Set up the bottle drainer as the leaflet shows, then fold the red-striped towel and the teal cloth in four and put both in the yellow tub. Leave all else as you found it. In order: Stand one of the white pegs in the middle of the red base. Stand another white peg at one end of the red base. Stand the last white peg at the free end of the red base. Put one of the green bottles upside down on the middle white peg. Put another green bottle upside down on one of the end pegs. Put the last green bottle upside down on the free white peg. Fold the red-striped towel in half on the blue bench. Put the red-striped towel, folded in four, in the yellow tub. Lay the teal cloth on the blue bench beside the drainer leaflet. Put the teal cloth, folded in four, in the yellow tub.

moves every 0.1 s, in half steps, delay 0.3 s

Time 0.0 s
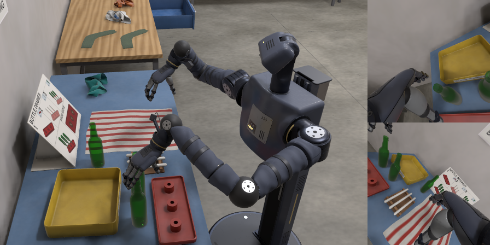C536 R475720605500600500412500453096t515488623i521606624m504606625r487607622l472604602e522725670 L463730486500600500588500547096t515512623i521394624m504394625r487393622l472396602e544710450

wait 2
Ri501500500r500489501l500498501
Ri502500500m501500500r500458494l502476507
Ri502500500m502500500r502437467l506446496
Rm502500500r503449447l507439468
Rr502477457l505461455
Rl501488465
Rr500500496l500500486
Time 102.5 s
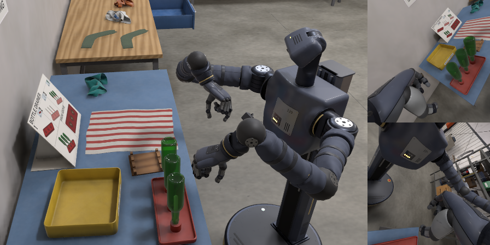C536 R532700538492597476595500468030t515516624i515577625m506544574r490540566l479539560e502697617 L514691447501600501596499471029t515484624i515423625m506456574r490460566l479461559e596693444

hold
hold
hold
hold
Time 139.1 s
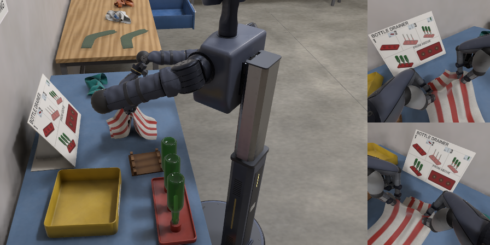C536 R431755653513594469404505474000t516535625i517549625m506545562r490543556l478542551e526711686 L436755627501594534599495512000t517463625i517449626m506455563r490457556l478458551e424692545

R513428476495528495500 L490428485496528497500
R518440470494538497500t501518494i503483493 L488438481496538497500e492442438
R522456465494542497500t501520493i503480491 L485456478496540497500
R522468465494544497500t501523491i504477489 L485468478494542499500
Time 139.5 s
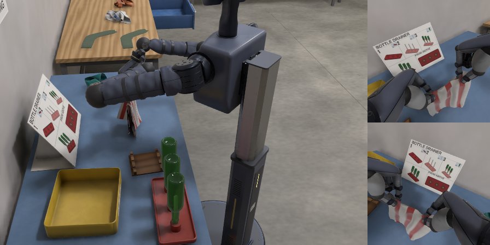C536 R432737651513593467402508483000t516536625i517550625m506545562r490543556l478542551e525705690 L435737626507594533600492503000t517463625i517449626m506455563r490457556l478458551e421682541

R520476465494544497500t502526490i505476488 L485472480494542499500
R520476465494544499500t502528488i505473486 L483472480496542499500
R522474465494544499500t502529487i505472485 L483474478496542499500
R522474465494544497500 L485474478494540499500
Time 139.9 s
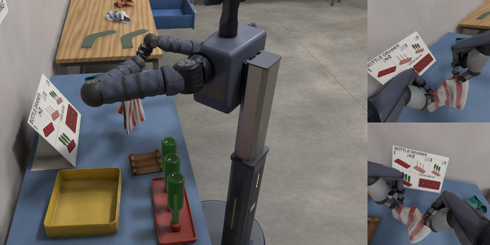C536 R437728643503592460402510515000t516535625i517550625m506545562r490543556l478542551e529706692 L433728620517595525596490473000t517463625i517449626m506455563r490457556l478458551e421672527

R522474465494544497500 L487474479494540499500
R522476463494542497500t502529488 L487476479494542497500
R522476465496542497500e469502474 L485474480494542499500
R520476467496540497500e464486482 L486476482494540499500
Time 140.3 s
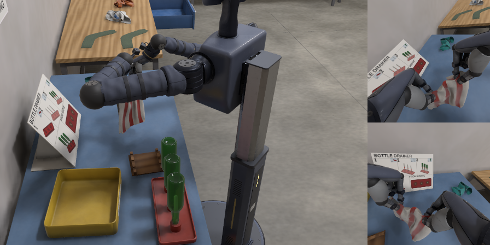C536 R441722635490590457412513547000t516535625i517549625m506545562r490543556l478542551e528709689 L430722615525596514583487445000t517463625i517449626m506455563r490457556l478458551e424667516

R517480472496534499500e465474492 L488480483496532499500
R512486480496524499500t502527489i505475487e473476497 L493486489498522498500
R505494491t501522492i503480490e486486498 L497492494498512500500
R502498498500502498500t500516495i502486494
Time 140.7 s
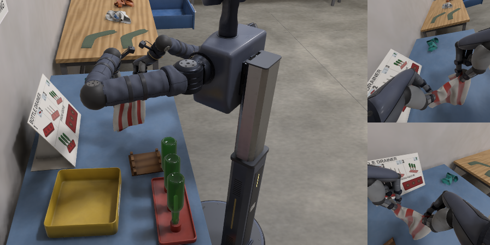C536 R445716628478588458431516571000t516535625i517549625m506545562r490543556l478542551e522709684 L427717611529596502562483424000t517463625i517449626m506455563r490457556l478458551e426664510

R500500502
Rt500515495
hold
hold
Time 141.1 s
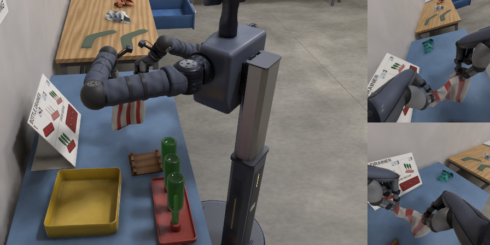C536 R446715626475588459437517576000t517536625i520550626m506545562r490543556l478542551e518706684 L426715609529596499556482419000t517463624i517449626m506455563r490457556l478458551e426663509

L500502500
hold
hold
hold
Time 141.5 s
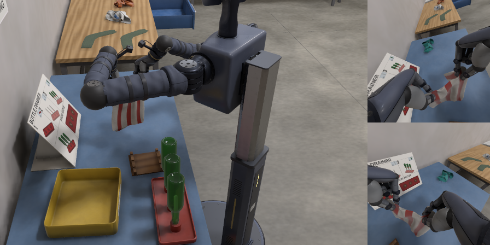C536 R446715626475588459437517576000t516536625i523550625m506545562r490543556l478542551e518706684 L426715609529596499556482419000t517463624i517449626m506455563r490457556l478458551e426663509

hold
hold
hold
hold
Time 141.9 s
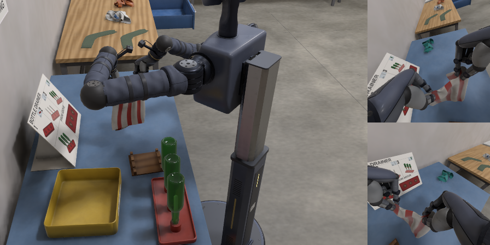C536 R446715626475588459437518576000t516536625i523550625m506545562r490543556l478542551e518706684 L426715609529596499556482419000t517463624i517449626m506455563r490457556l478458551e426663509

hold
hold
hold
hold
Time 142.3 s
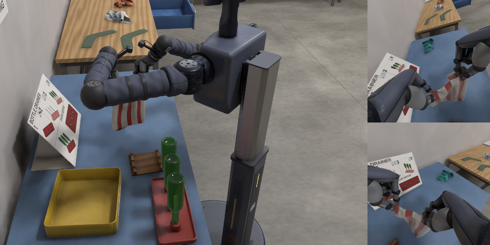C536 R446715626475588459437518576000t516536625i523550625m506545562r490543556l478542551e518706684 L426715609529596499556482419000t517463624i517449626m506455563r490457556l478458551e426663509

hold
hold
hold
hold
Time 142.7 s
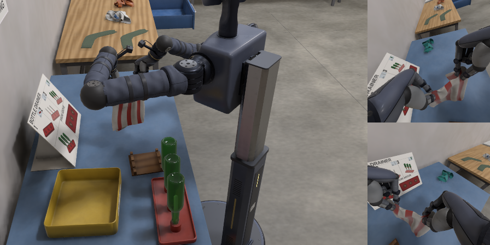C536 R446715626475588459437518576000t516536625i523550625m506545562r490543556l478542551e518706684 L426715609529596499556482419000t517463624i517449626m506455563r490457556l478458551e426663509

hold
hold
hold
hold
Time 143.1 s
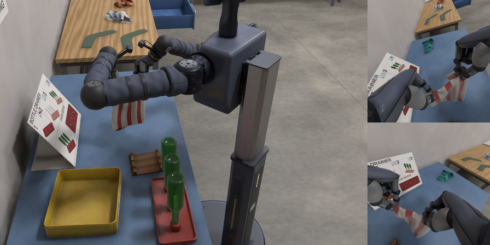C536 R446715626475588459437518576000t516536625i523550625m506545562r490543556l478542551e518706684 L426715609529596499556482419000t517463624i517449626m506455563r490457556l478458551e426663509

hold
hold
hold
hold
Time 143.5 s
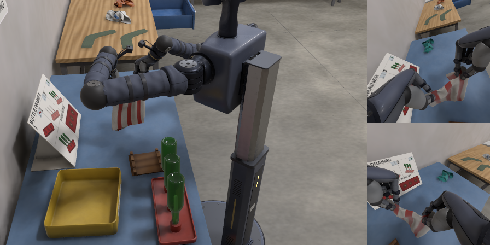C536 R446715626475588459437518575000t516536625i523550625m506545562r490543556l478542551e518706684 L426715609529596499556482419000t517463624i517449626m506455563r490457556l478458551e426663509

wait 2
B500500501
B500500507
B501500516
L500500500 B501500527
L500502498 B501500536
R500500496 L500500496 B502500545
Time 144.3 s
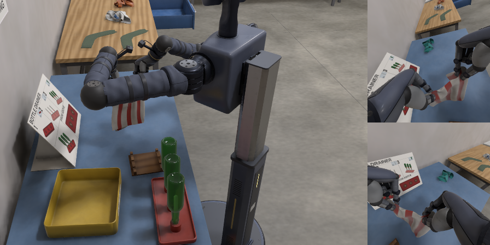C536 R446715626476588459436518575000t516536625i523550625m506545562r490543556l478542551e517706684 L426715609529596499557482420000t517463624i517449626m506455563r490457556l478458551e427663508

B502500553
L500500498 B502500561
B503500566
R500498498 B503500571
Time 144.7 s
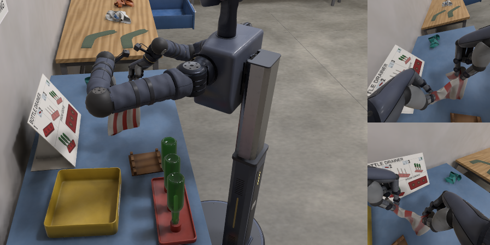C536 R441715615480588456429518568000t516536625i523550625m506545562r490543556l478542551e506706680 L423716596529596502565482426000t517463624i517449626m506455563r490457556l478458551e434663496

L500500498 B503500575
L502498498500498500500 B503500578
L502498498 B503500579
B503500579
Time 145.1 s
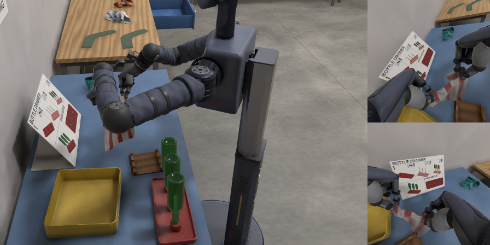C536 R434715593489588453417518552000t515537625i523549625m506545562r490543556l478542551e485706670 L421716571528596507578482441000t517463624i517449626m506455563r490457556l478458551e452663475

B503500577
B503500575
B503500571
B502500566
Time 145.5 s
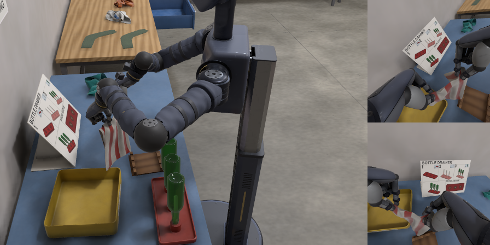C536 R433715565501588452407518531000t515537625i523549625m506545562r490543556l478542551e464706652 L425716540525596514591482462000t517463624i517449626m506455563r490457556l478458551e478663456

L500500502 B502500559
B502500551
B502500543
B502500535
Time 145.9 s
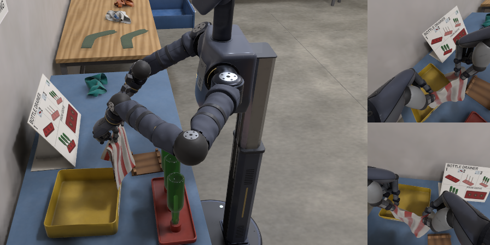C536 R437715541511588454402518510000t515537625i523549625m506545562r490543556l478542551e449706633 L435716515521596519597482483000t516463624i517449626m506455563r490457556l478458551e506663444

R499500504 B501500525
L498498502 B500500515
L499498504500502500500
hold
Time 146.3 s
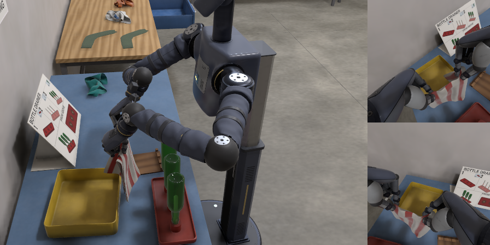C536 R443715526517588456402517496000t515537625i523549625m506545562r490543556l478542551e442706619 L445716500519596522598482496000t516463624i517449626m506455563r490457556l478458551e524663439

hold
hold
hold
hold
